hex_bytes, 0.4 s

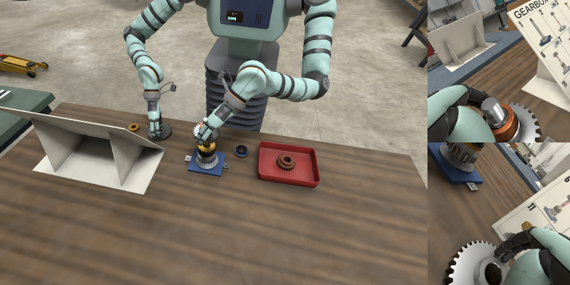R -215 597 592, 0 100 0, 0 0 -100, 57, tips 13 5 104, 18 74 105, 4 75 105. L -17 461 442, -34 92 20, 51 0 86, 74, tips 14 4 105, 18 -82 105, 3 -82 105. Base. Camera 625, 1 76 65, 100 -1 0

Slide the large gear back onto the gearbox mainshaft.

8008008008008008004968008008008008008008008008007408059B27FB853801453800800800800800800800800800800800800
